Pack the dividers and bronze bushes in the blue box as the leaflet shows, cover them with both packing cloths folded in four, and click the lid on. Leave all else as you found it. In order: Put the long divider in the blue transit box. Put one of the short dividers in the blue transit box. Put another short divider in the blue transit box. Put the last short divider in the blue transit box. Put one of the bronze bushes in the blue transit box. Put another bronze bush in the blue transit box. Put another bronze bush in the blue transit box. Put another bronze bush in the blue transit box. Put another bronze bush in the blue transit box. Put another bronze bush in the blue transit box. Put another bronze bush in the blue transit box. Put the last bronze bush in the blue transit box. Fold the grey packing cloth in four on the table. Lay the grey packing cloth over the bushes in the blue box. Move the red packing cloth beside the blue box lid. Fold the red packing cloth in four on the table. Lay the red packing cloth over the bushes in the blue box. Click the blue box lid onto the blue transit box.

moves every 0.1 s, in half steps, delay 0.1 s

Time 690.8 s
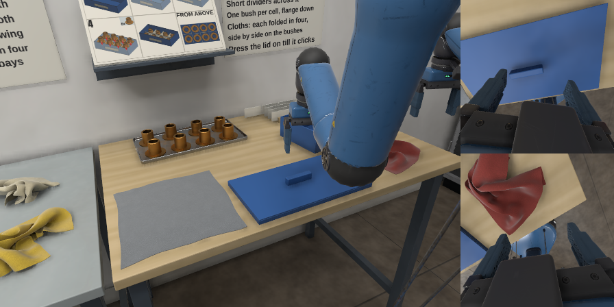C527 R640586462500600500600500500094e649552386 L545599439500600500600500500094e546562362

hold
R503506495500496500500 L501494504503500500500
R511514485500488500500 L502486511511500501500
R519526473500480500500 L502478520520498501500
R525538462500472500500 L501470528525498502500
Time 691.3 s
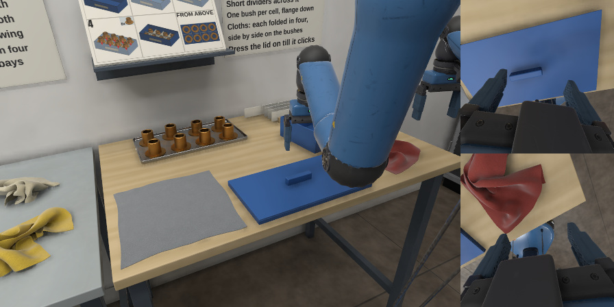C527 R643589459500600500600500509094e650555382 L545596442500600508600500501094e546562361

R528542456500468500500 L502464533530498503500
R528542456500466500500 L504462534531496502500
R528538456500466500500 L502464536531496502500
R528532456500466500500 L501464534531498502500
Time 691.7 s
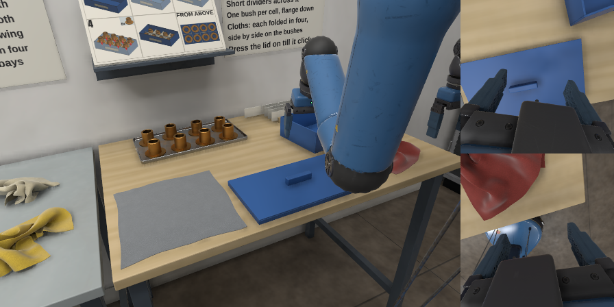C527 R649598449500600500594500534094e652559371 L546588450497595531600502503094e546563358

R527522455500468500500 L501462534531498502500
R527512455500468500500 L502462536531498502500
R528508456500466500500 L502462533531498502500
R528508456499466499500 L502462533531498502500
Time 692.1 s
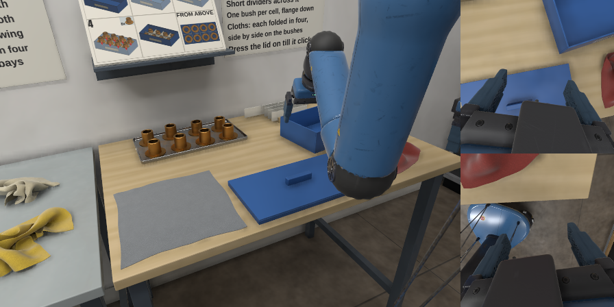C527 R655602439499600500582500557094e654562361 L546580457495585552600502505094e546564355

R527508455499468499500 L502460533531498502500
R527506455500468500500 L502460533531498502500
R528506456500466500500 L502460533531498502500
R528508456500466500500 L502460533531498502500
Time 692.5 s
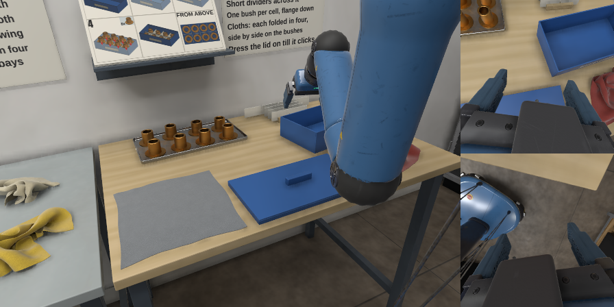C527 R661604429500600500564500576094e655564351 L547571465493571571600502507094e547564352

R530508455500468500500 L501458531531496502500
R527508455499468499500 L501458531531496502500
R527508455499466499500 L501460531531498502500
R528506456500466500500 L502460530531498502500
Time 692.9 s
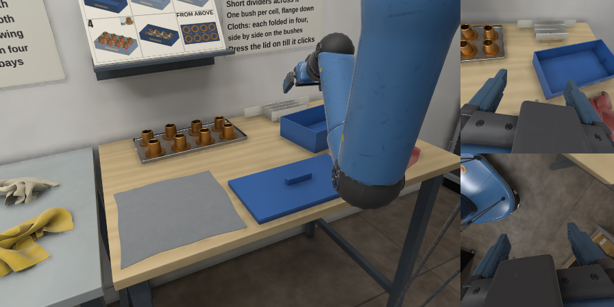C527 R668606419500600500543500590094e654565342 L547561472491552585599501510094e547564350

R528506456500468500500 L502458530531498502500
R527508455500468500500 L501458531531498502500
R524506460500472500500 L501464526528498502500
R517504471500478497500 L500472518521498503500
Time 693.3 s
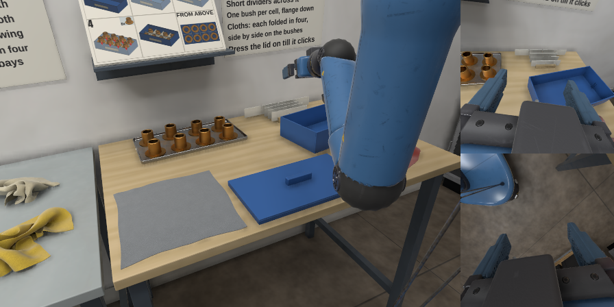C527 R673607409499600500520500598094e652564334 L548553479489531594599500512094e547564350

R511504485500486497500 L501482510513498502500
R505502493
hold
hold
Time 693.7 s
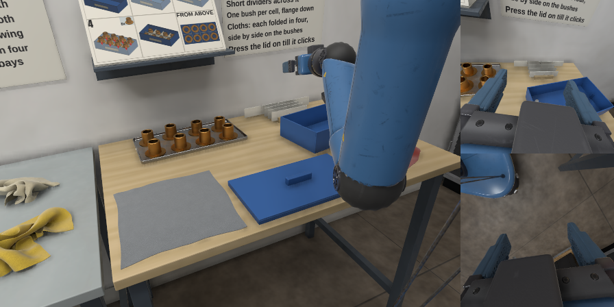C527 R675607407500600500513500599094e651564332 L548551480488526596599500513094e547564350

R501498501
R508492506503500500500 L503506492494504500500
R518486511504500499500 L507514481487506501500
R527478519506500498500 L512522468479510500500
R537472523509500498500 L515528460472512501500
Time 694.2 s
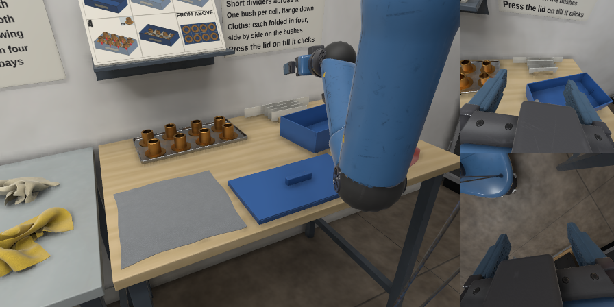C527 R678605409501600502513497599094e651564335 L549553477491532594600501509094e547564348

R541470528511500498500 L517530456470514502500
R541470528511500498500 L518530457472514501500
R539468526510500496500 L517530456472514501500
R539468526510498496500 L517530456470514502500
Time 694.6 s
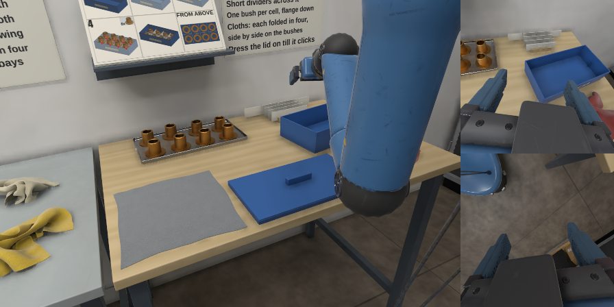C527 R687599415502599511513489599094e653565340 L553559467500552585600503498094e546564346

R539468526510498496500 L516530454470514502500
R539470526510500496500 L516530454470514502500
R539470526512500495500 L517528453470514502500
R539470526510500496500 L516528454472512501500
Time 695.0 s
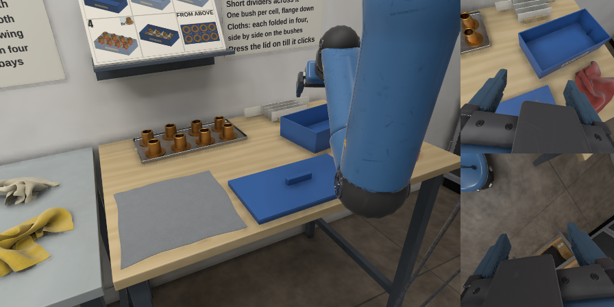C527 R695592421505598519512481597094e657564346 L556566457507570571599504487094e546564346

R539468526510500496500 L516528454472512501500
R538470525511500498500 L517526456470514502500
R531474520509500498500 L512522462476512503500
R522482515506500498500 L509516474483508502500
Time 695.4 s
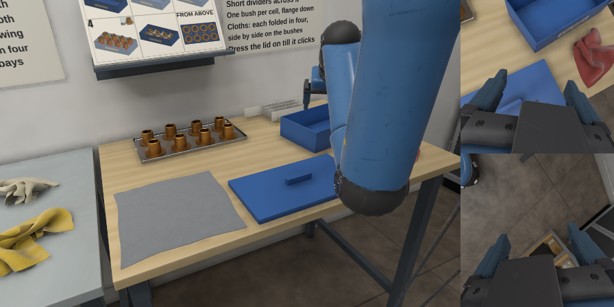C527 R704585427507596527511473596094e661564352 L560572447512584554597501476094e547564347

R512490508 L504508486
L500502497497500500500
L499500499
hold
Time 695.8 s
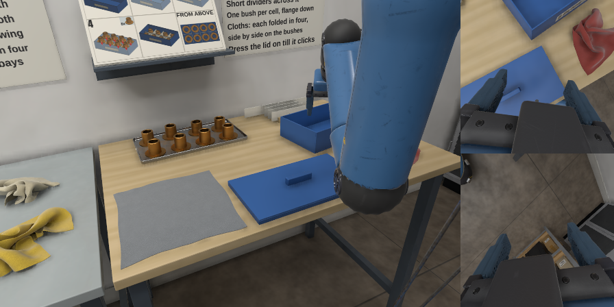C527 R706583428508596528511471595094e662563353 L561574444513587548597500474094e547564348

hold
B503500504
B507499510
B512498516
